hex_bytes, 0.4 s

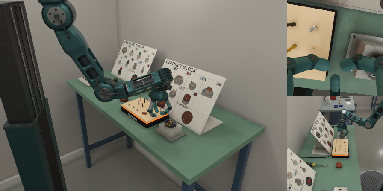R 70 583 993, 0 100 0, 28 0 -96, 23, tips 0 -18 137, 15 9 136, -21 12 141. Base. Camera 650, 0 43 90, 100 1 0

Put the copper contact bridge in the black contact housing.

64055E8A27F97F965EDF28008008008008008008187F07E5800800800
